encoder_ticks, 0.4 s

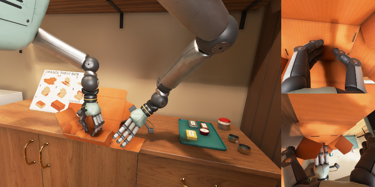R joints 68 44 -108 78 -41 37 -65, 467 -156 40, -24 70 -68, -97 -24 9, 126, tips 0 -97 130, 23 94 133, 0 94 134, -23 94 134. L joints 77 5 -113 78 -64 -7 70, 486 -5 21, 0 0 -100, 7 100 0, 27, tips 0 23 145, 23 -21 147, 0 -22 147, -23 -22 147. Torso joints 833. Base. Camera -112 -347 354, 96 17 -21, 19 -98 6
2824,2553,824,2936,1579,2468,1309,126,0,-97,130,23,94,133,0,94,134,-23,94,134,2929,2103,759,2933,1324,1963,2840,27,0,23,145,23,-21,147,0,-22,147,-23,-22,147,833,0,0,2048

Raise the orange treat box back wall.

2748,2652,839,3120,1776,2216,1292,126,0,-95,132,23,94,134,0,95,134,-23,94,134,2921,2101,754,2921,1331,1967,2830,23,0,21,145,23,-21,147,0,-20,147,-23,-25,148,832,0,0,2048
